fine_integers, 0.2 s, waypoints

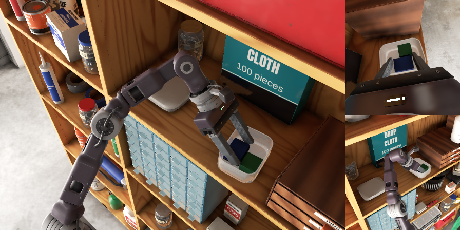R 511 -277 1334, 9 -64 -76, -99 -14 0, 65. Camera 60 -478 2027, 46 44 -77, 68 -73 -2
51109,-27660,133449,19567,-16931,7149,6483

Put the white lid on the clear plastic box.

51673,-24231,137873,20254,-14777,8417,6484
